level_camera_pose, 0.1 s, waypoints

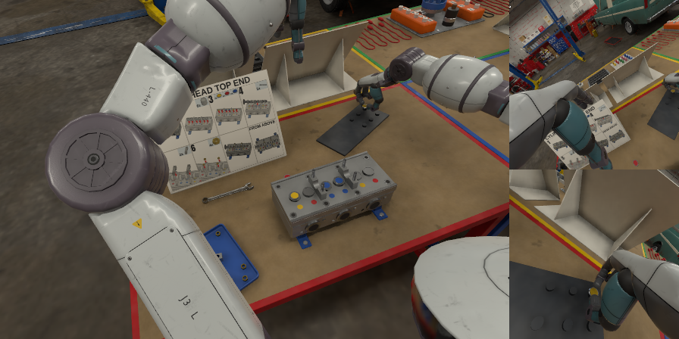R 377 732 977, 1 100 -1, -43 1 90, 6, tips 24 38 133, 27 75 136, 9 54 82. L 44 314 687, 0 100 0, 33 0 -95, 119, tips 22 14 152, 30 -130 154, 6 -130 154. Base. Camera 752, -7 73 68, 100 9 0
R594683494501600499457501590006t500500500i500500500m500500500 L511579422500600500533500405119t500500500i500500500m500500500 B500500500

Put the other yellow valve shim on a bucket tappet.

R594680493501600500457501590000t500503499i500497499m500501499 L511578422
